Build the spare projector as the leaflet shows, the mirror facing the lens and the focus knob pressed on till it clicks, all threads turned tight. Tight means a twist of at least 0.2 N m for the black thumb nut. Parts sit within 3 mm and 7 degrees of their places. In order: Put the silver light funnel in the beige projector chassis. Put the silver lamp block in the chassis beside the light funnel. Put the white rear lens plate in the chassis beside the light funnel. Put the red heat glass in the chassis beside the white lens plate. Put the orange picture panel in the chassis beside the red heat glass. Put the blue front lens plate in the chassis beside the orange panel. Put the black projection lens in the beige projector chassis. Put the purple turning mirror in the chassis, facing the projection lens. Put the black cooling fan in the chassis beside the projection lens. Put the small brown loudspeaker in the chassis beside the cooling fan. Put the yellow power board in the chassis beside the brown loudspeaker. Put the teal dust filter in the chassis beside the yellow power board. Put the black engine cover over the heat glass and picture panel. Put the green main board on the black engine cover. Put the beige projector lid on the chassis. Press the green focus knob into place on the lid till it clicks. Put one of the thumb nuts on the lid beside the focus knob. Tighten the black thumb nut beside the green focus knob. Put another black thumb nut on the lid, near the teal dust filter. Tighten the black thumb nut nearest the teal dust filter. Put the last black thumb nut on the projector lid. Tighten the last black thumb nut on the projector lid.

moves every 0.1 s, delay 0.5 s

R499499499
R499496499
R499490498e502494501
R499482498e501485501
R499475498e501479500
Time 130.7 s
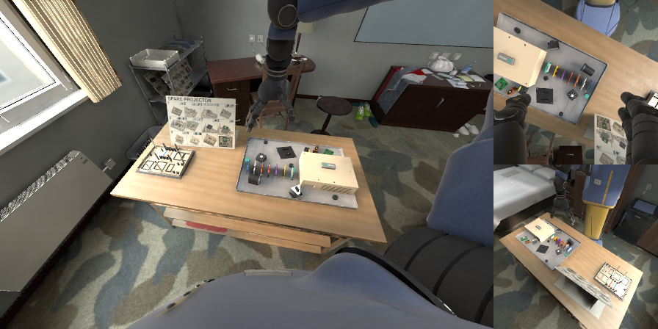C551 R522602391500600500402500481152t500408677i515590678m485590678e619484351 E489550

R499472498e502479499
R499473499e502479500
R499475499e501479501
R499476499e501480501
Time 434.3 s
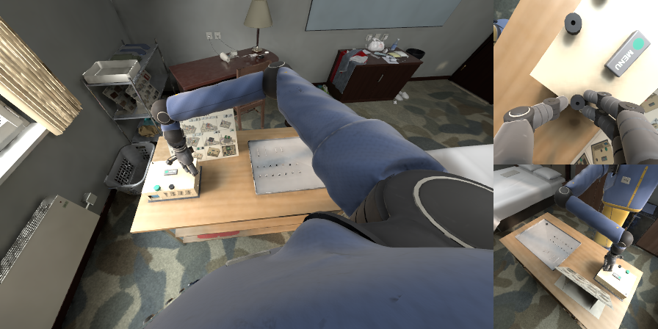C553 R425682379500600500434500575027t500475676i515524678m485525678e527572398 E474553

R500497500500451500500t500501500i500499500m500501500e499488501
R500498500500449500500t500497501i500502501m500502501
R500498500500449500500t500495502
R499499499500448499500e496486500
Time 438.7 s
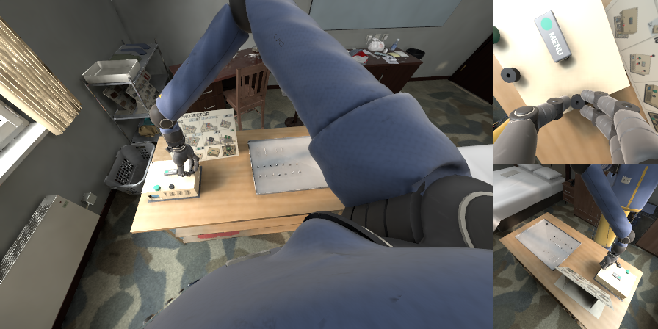C553 R424681378500600500547500588016t500480677i515518679m485519679e504521391 E474553

R500498499500552500500t500523489i500483493m500484494e510520505
R501498499501552500500
R501498498501552500500t500522490
R501498498500552500500m500485494
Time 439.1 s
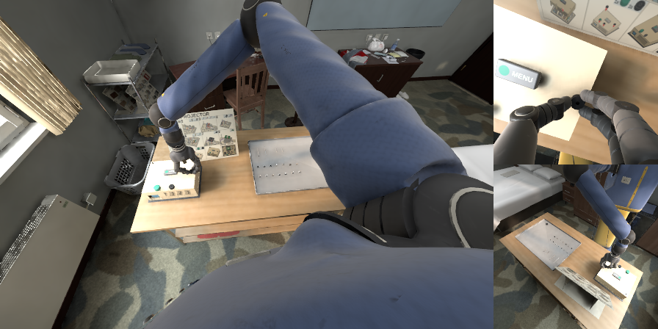C553 R424682379500600500598500521012t500482676i515516677m485516677e512534395 E474553

R501498498500551500500e509520503
R501498498500549500500i500485494m500486495
R501498497500547500500
R501498497500547500500
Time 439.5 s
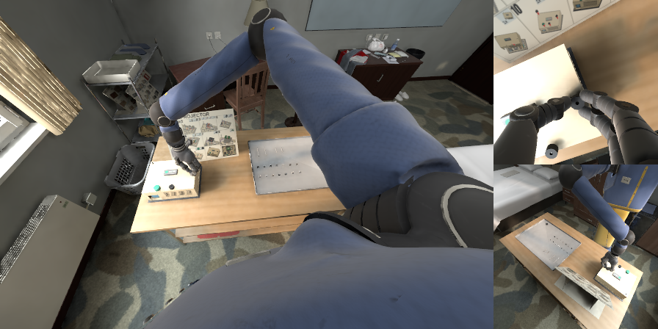C553 R424682379500600500590500457011t500482676i515516677m485515677e515540397 E474553

R501498497500549499500t500521491e500506500
R501498497500551499500i500486494m500487495
R501498496501551500500t500520491
R501498496501552500500e508518501
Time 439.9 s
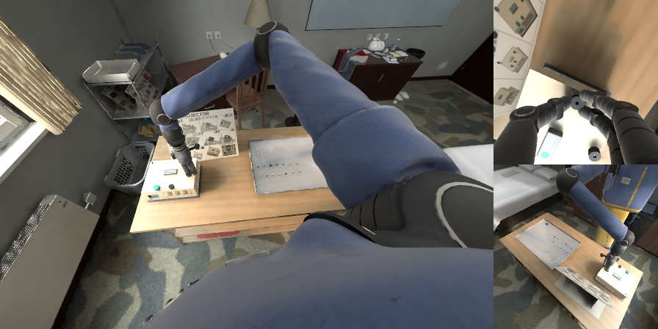C553 R424681379500600500538500408011t500482676i515516677m485515677e519547398 E474553

R501498496500552500500e504516500
R500498496500552500500t500519492i500487495e505516500
R500498496500551500500e505515500
R500498496500550500500m500488495
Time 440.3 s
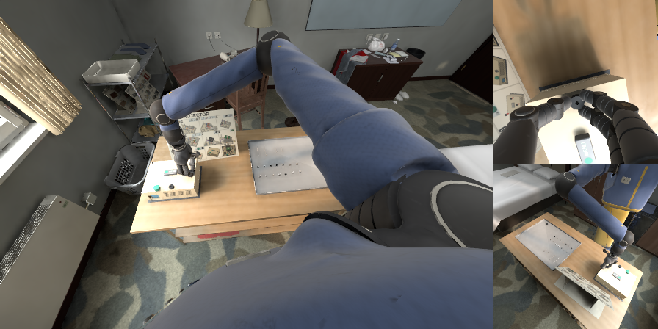C553 R424682379501600500469500405011t500482676i515516678m485515678e521552398 E474553

R500498496500549500500
R499498496500549500500i500487495
R499498496500549500500t500518492e502513499
R498498496500550500500e502511499
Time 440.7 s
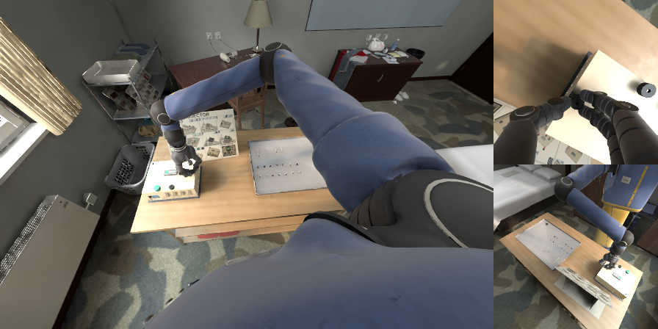C553 R425682379500600500408500460011t500482676i515516677m485516678e524561399 E474553

R498498497500547500500
R499498497500531500500
R499498497500513500500
R499498498
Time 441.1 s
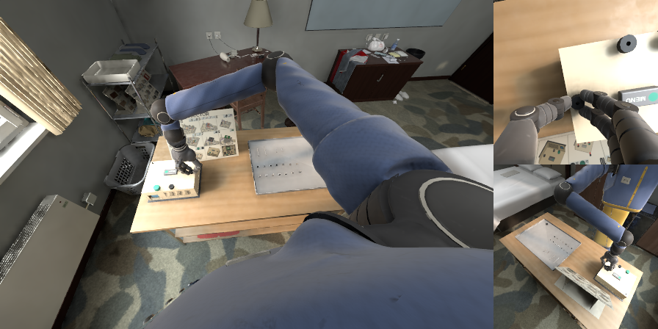C553 R425681379500600500404500530011t500482676i515516678m485516678e526567398 E474553

hold
Rt500514494i500489496m500490496
Rt500505498i500496499m500496499
Rt500499500i500501500m500501500
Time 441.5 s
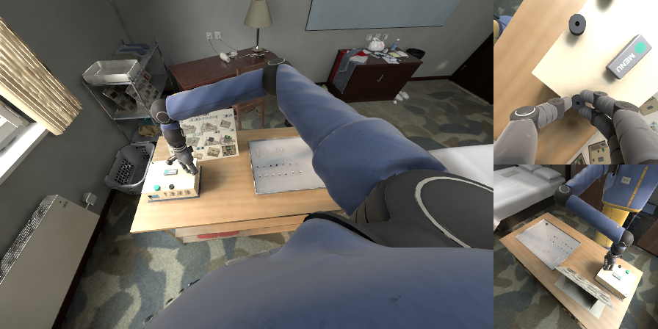C553 R425682378500600500434500575011t500483676i515517678m485516678e526570398 E474553

Rt500498500i500502500m500502500
Rt500497500i500503500m500503500
Rt500496500i500504500m500504500
Rt500494500i500506500m500506500
Rm500506500
Ri500503500m500504500
Rm500501500
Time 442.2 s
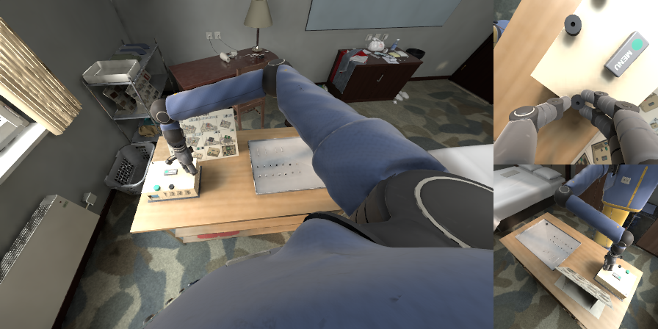C553 R425681378500600500434500575015t500480676i515518678m485518678e526570398 E474553

R500498499500499500500
R500497499500490500500e497488501
R500495499500478500500
R499495499501464500500
